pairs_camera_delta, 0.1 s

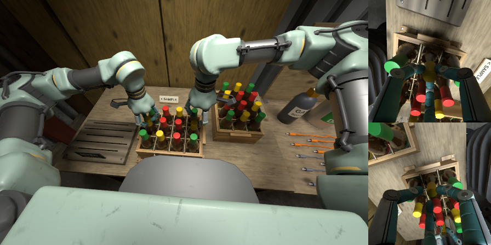R 61 -22 488, 0 57 82, -76 53 -37, 30, tips 0 -23 144, 21 11 145, -20 11 144. L -158 -11 538, 0 57 82, -65 -62 43, 20, tips 0 19 145, 16 -9 144, -15 -8 144. Base. Camera 628, 0 -57 -82

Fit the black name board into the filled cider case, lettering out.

R: position x=+68 y=-1 z=-9 rotation rx=-0.2 ry=+0.0 rz=+0.0 grip=+9 thumb thumb_x=+0 thumb_y=-5 thumb_z=+2 index index_x=+4 index_y=+3 index_z=+2 middle middle_x=-4 middle_y=+3 middle_z=+2 | L: position x=+1 y=-1 z=-1 rotation rx=+0.1 ry=-0.1 rz=+0.0 grip=-15 thumb thumb_x=+0 thumb_y=-18 thumb_z=-9 index index_x=-23 index_y=+14 index_z=-14 middle middle_x=+24 middle_y=+12 middle_z=-14 | base forward=+0 left=+0 turn_left=+0.0
